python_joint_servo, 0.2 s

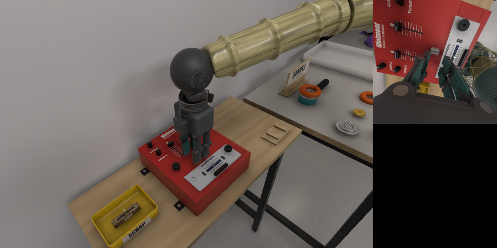R joints 129 37 70 123 -61 -79 -21, 554 -57 118, 0 0 -100, -99 -15 0, 30. Torso joints 411. Camera 208 162 564, 66 -37 -65, -54 -84 -6
arm.servo_j([2.253, 0.654, 1.225, 2.141, -1.072, -1.385, -0.373])
arm.gripper.move(0.030)
torso.move(0.411)

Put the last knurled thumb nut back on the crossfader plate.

arm.servo_j([2.187, 0.644, 1.299, 2.126, -1.100, -1.424, -0.818])
torso.move(0.410)
